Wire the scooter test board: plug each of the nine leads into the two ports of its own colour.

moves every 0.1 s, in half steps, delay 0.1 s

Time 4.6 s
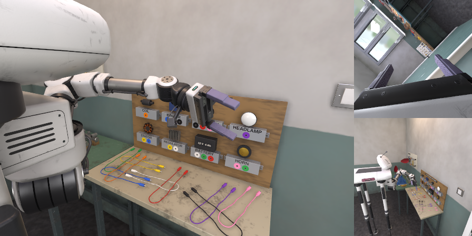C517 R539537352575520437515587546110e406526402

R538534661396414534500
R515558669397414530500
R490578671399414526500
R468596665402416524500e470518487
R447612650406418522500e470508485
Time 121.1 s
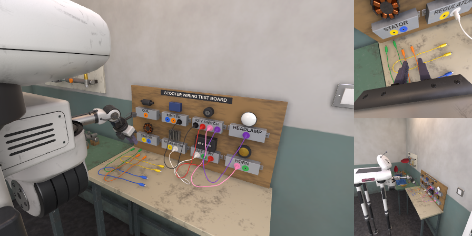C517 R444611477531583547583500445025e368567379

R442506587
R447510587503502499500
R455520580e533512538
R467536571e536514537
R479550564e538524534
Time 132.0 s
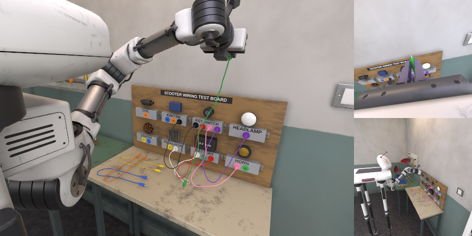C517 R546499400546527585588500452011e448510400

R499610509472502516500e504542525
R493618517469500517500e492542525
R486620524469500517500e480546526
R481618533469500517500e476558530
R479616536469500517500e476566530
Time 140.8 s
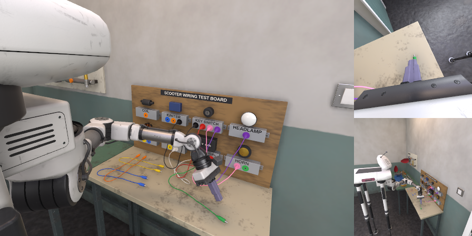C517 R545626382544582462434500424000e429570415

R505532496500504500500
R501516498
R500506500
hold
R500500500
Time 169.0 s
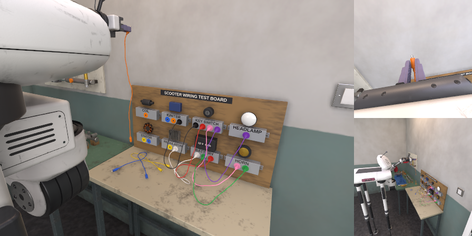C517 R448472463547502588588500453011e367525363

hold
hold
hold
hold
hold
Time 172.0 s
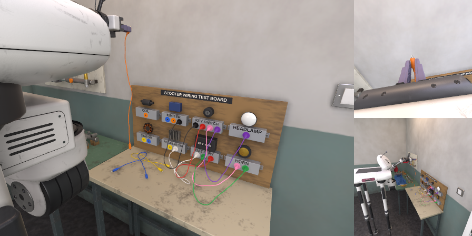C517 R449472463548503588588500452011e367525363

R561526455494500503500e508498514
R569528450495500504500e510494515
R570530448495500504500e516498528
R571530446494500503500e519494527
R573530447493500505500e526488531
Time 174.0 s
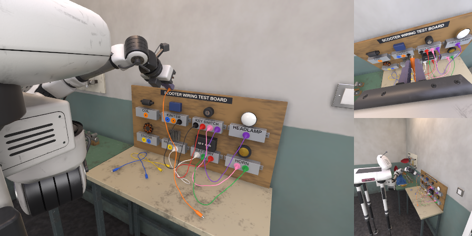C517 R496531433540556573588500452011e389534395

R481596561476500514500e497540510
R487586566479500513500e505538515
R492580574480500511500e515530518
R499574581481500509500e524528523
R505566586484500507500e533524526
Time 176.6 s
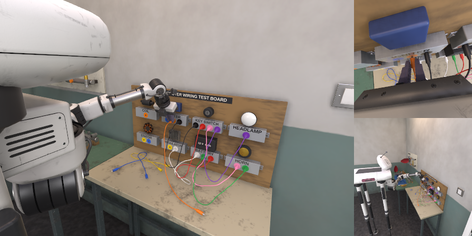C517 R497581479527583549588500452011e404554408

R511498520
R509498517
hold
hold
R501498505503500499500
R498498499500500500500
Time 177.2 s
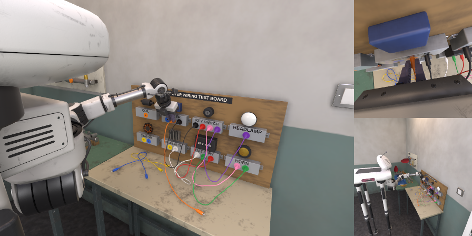C517 R498581480526583549588500452011e405554408

R498500496
hold
hold
R500498500
hold
hold
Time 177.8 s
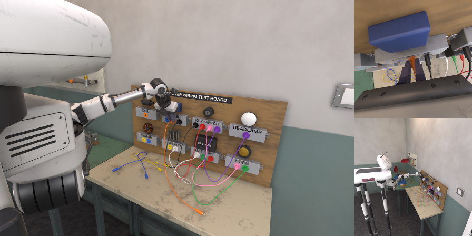C517 R498581480526583549588500452011e405554408

hold
R498500499500500500514
hold
hold
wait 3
R499494495
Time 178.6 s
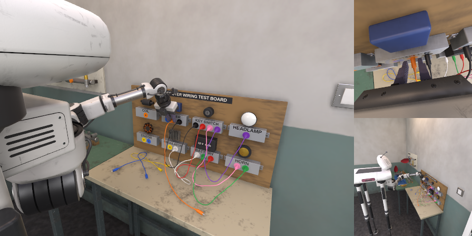C517 R498581480526583549588500452025e405554408

R493480484
R483468469500502500500
R470462448500508500500
R464470430499518502500e445492470
R461490424499530502500e432512462
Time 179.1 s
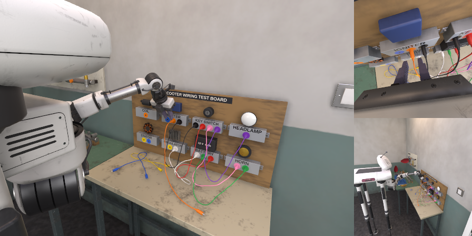C517 R492573469529583547584501446025e397552404

R460508421500542500474e429534459
R459516423500550500500e434544454
R463522429500552500500e442550457
R464534442498552499500e455560462
R465544456498552499500e466558466
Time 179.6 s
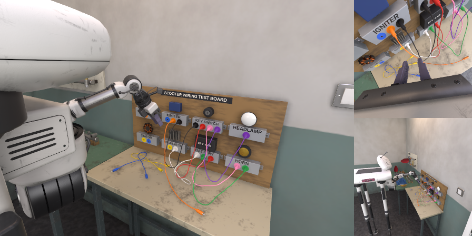C517 R482576451545583533558501419022e382561395

R467560474500552500500e476564470
R472568488500552500500e491562481
R476578502498554499500e502560489
R477582512498556499500
R479584516500556500500
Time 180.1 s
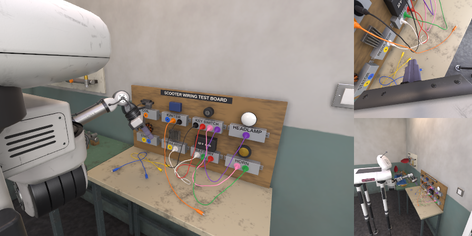C517 R474594447556583507512500401000e377577388

R487584518500558500500
R497584521500558500500e541524529
R506582525500556500500e549510538
R516578528500550500500
R526574531501542498500
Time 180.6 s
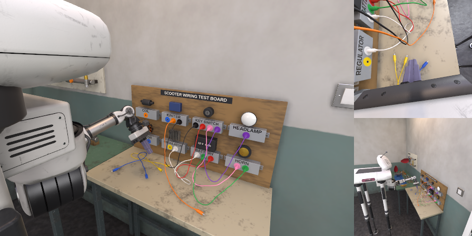C517 R473618452551583476459499409000e387586394

R534576534501532498500
R533568531500520500500
R524548523502510501500e541500522
R514528515
R507514509
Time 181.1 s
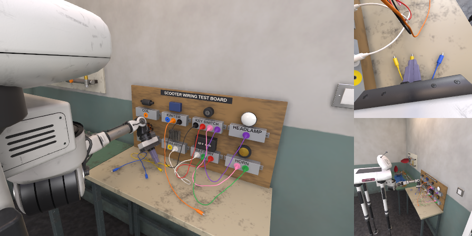C517 R480635459545582465440499420000e404589403

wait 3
R500500500
hold
hold
R506510497500502500529
R512520495500504500500
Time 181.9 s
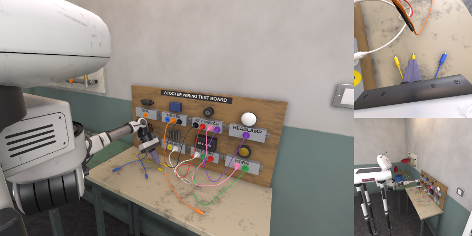C517 R481636460545583466441499420000e405589404

R512530495500506500500
R507532495500506500500
R504526498
R503518499
hold
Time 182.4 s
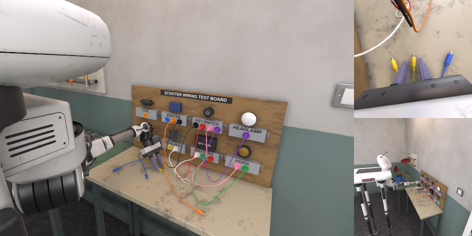C517 R483643459543582464437499422029e408592404

hold
R500500500500500500471
hold
hold
hold
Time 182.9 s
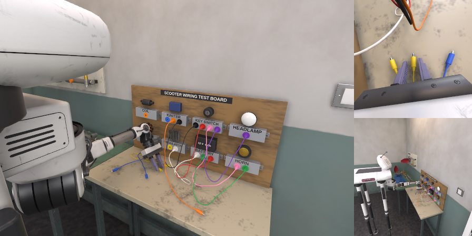C517 R484644458543583464437499422013e408593404

hold
hold
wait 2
R499478497
R494456494500498500500
R484432484500494500500e461476491
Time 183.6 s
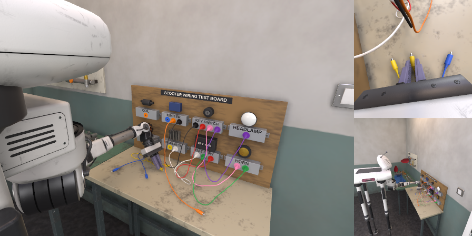C517 R484641458543583464437499422011e408593404

R474418473500486500500e442476480
R467416469500472500500e430488466
R463424472498460499500e426494457
R456436481498452499500e426494452
R447444495500446500500
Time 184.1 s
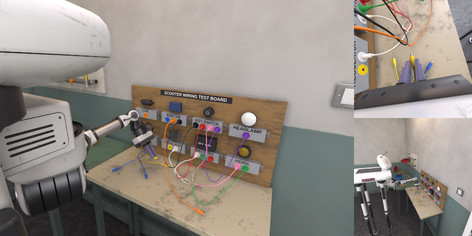C517 R476620452551583477459500409011e392588397

R437456512500442500500
R429468526498442499500
R423478536498442499500e455494455
R422486542499442502500e460490458
R427492550501442503500e469492466
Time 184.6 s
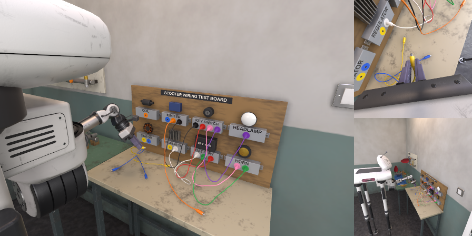C517 R457610458556582507513500401011e376587383

R436496558502442501500e481496477
R451500564500444500500e492494493
R466504570500446500500e501492505
R487512578500444500500e515490522
R502516584502444501500
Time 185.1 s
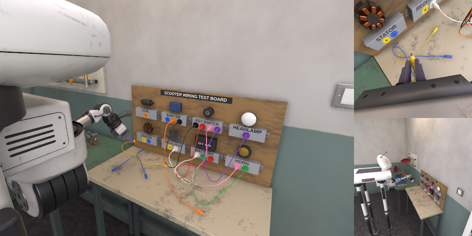C517 R443610475545583534561500421011e372585379

R517518586502450501500
R524520581500458500500
R524516563500472500500
R517510542502484501500
R509506524502492501500
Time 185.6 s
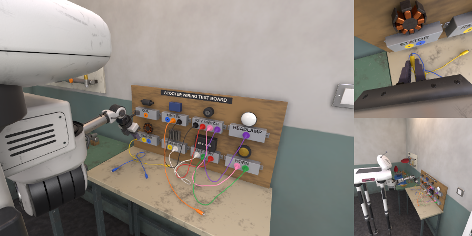C517 R448615495529583548586500449011e382583391

R506504510
hold
R502500501
Re497492501
hold
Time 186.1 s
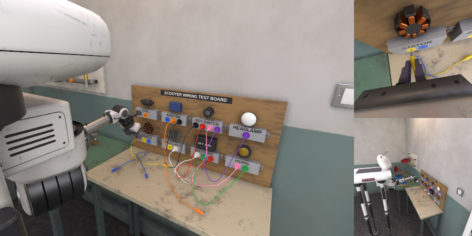C517 R449616497527583549587501451011e385583393

hold
hold
R501510503501498498500
R501522503
R501530505
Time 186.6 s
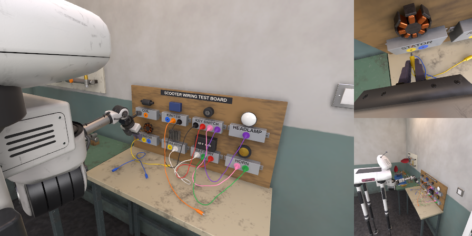C517 R449618498528582550587500451011e385584393

R502532508
R506524513503498499500
R508510514
R508502514500500500500
R509500517
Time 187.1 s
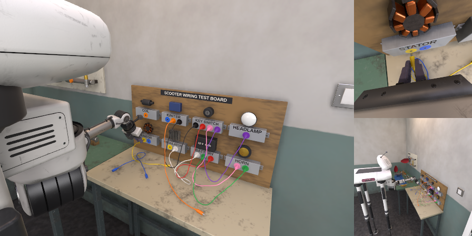C517 R451623501527582551588500452011e387586394

R509500517
R509498517
R509498519
R510498522
R510498522
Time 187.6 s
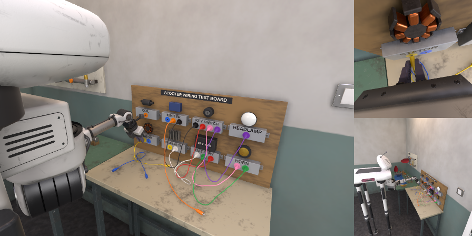C517 R452623503527583549587500452011e390585396

hold
hold
R501500505504498498500
R498500499501498498500e492492498
R498500496500500500500e494494499
hold
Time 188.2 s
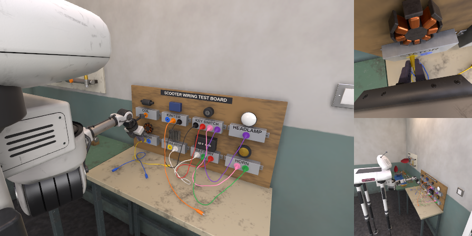C517 R452623503527583549588500452011e390584397

hold
hold
R499500497500500500515
hold
hold
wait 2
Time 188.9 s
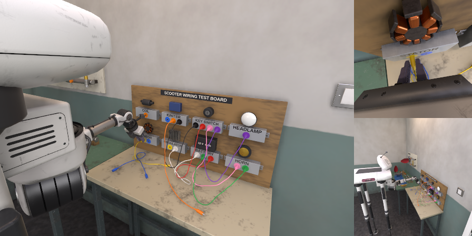C517 R452623503527583549588500452026e390584397

R500500500
R497490494
R490474482499500502500
R483462462
R475454439500502500500
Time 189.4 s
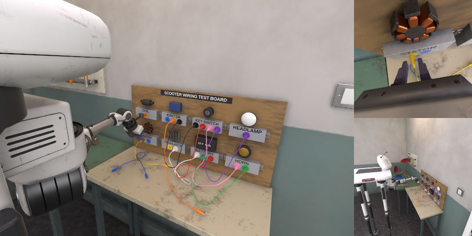C517 R450619500526583549588500452026e386583394

R472456421500512500500e442494449
R473468408500526500500e439502439
R478480404500534500500e444508437
R483486407500534500500e454512440
R497488410500534500500e467512450
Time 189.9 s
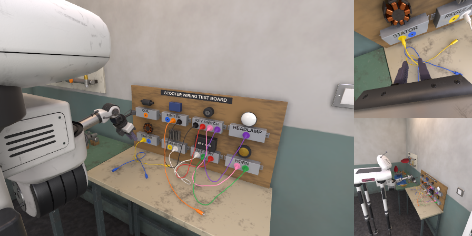C517 R444610478535583544577501436026e371584379

R515492411498534499500e474512457
R534498418498534499500
R551502425498534499500
R567502430498534499500
R575504431500536500500e508504510
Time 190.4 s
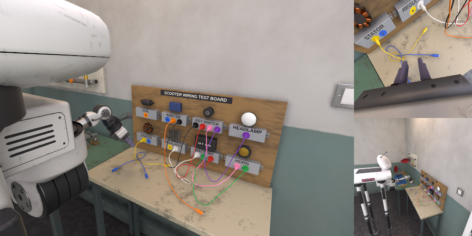C517 R452608456547583531554500416026e368588372

R579506433500538500500e511502516
R579504433498538499500e517506522
R579506433498536499500e523506528
R581506434500536500500e524506530
R580504431500538500500e527506532
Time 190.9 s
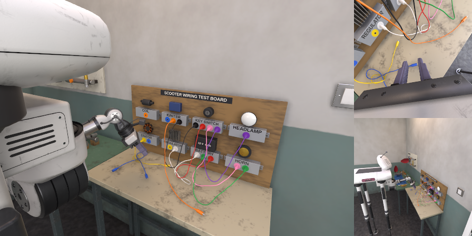C517 R473609437555583513523500403026e373590378

R579504433498538499500e532502537
R579504433498536499500
R579504433501536498500
R579504433501536498500
R579504433498536499500e552498546
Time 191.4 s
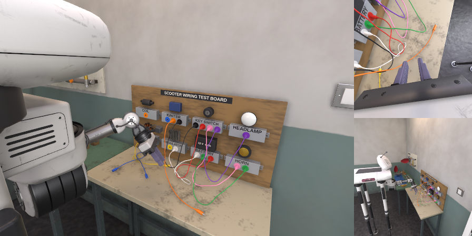C517 R492610420556582495491500400026e381590387

R578506434498536499500e558494548
R577506436501536498500e563498546
R571512438501536498500e566506541
R563524444498532499500e564510533
R552536454498528499500e554514522
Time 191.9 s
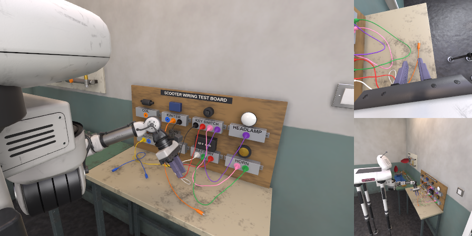C517 R515613400551582475455500411026e400591401

R544546465501526498500
R535560472501522498500
R527576478498514499500
R518572485500508500500e514532492
R510554492e506518494
